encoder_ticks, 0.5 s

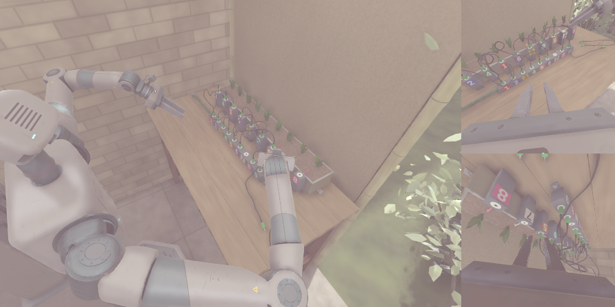R joints 71 43 -66 103 -116 51 18, 761 -119 167, 61 53 -59, -66 75 -1, 30. L joints 107 84 -100 133 -99 47 20, 552 321 215, 61 -42 -67, -57 -82 0, 30. Torso joints 631. Base. Camera 219 -554 885, 40 56 -73, 81 -59 -1
2856,2541,1295,3221,724,2626,2250,30,3269,3002,907,3559,927,2588,2275,30,631,0,0,2048

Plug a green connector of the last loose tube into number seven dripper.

2869,2643,1254,3195,886,2752,2101,30,3267,3001,906,3559,924,2586,2276,30,632,0,0,2048
